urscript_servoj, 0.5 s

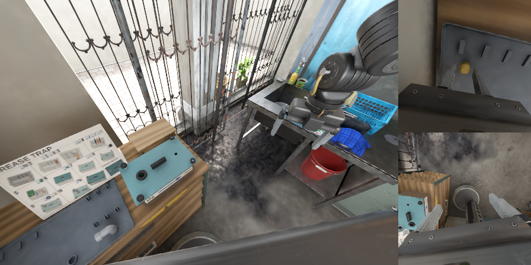R joints 145 54 -125 139 -76 28 -156, 358 -350 431, 0 0 -100, -58 -81 0, 110. L joints 58 83 -131 59 -19 26 -63, 184 793 40, 0 0 -100, 51 -86 0, 39. Torso joints 892. Base. Camera 128 -12 766, 66 -10 -74, -15 -99 0
servoj([2.5240, 0.9482, -2.1803, 2.4224, -1.3202, 0.4954, -2.7197]) # right
rq_move(0) # right
servoj([1.0111, 1.4454, -2.2908, 1.0309, -0.3289, 0.4524, -1.0950]) # left
rq_move(165) # left
set_torso([0.892])
set_base([0.000, 0.000, 0.0000])

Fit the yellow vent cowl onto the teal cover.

servoj([2.5235, 0.9475, -2.1804, 2.4211, -1.3202, 0.4954, -2.7204]) # right
servoj([0.8522, 1.4175, -2.1499, 0.9882, -0.3109, 0.4602, -1.0883]) # left
set_base([0.000, 0.000, 0.0003])
